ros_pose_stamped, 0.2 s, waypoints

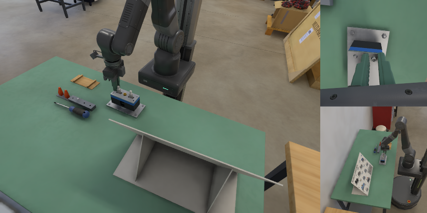R 378 -106 92, 0 0 -100, -97 -23 0, 13. Base. Camera 852 330 612, -64 -28 -71, -46 88 7
pose: {position: {x: 0.3783, y: -0.1063, z: 0.0920}, orientation: {x: -0.785, y: 0.619, z: 0.000, w: 0.001}}
gripper: {position: 0.0128}
base: {forward: 0.0000, left: 0.0000, turn_left: 0.000}

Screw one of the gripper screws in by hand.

pose: {position: {x: 0.3777, y: -0.1062, z: 0.0919}, orientation: {x: -0.817, y: 0.577, z: -0.004, w: 0.002}}
gripper: {position: 0.0000}
base: {forward: 0.0001, left: -0.0007, turn_left: 0.001}
